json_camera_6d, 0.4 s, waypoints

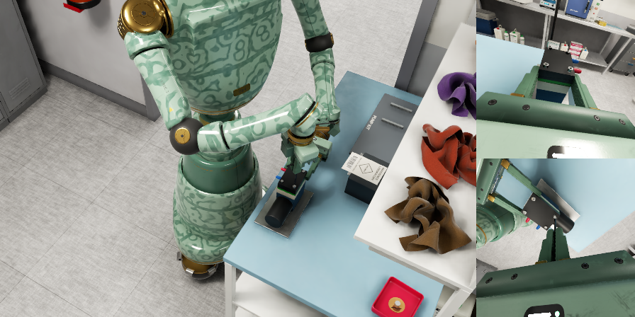R 153 23 1391, -1 63 77, 41 71 -57, 3. L 172 37 1519, -48 78 -40, -88 -38 30, 56. Base. Camera 1296, 1 -63 -77
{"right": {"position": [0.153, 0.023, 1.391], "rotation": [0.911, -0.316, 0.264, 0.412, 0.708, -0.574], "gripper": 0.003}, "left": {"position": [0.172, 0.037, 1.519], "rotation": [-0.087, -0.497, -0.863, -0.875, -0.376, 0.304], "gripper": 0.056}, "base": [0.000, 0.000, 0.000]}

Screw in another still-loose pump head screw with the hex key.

{"right": {"position": [0.153, 0.032, 1.404], "rotation": [0.927, -0.286, 0.241, 0.374, 0.721, -0.584], "gripper": 0.000}, "left": {"position": [0.172, 0.036, 1.519], "rotation": [-0.079, -0.498, -0.864, -0.879, -0.374, 0.296], "gripper": 0.045}, "base": [0.000, 0.000, 0.000]}
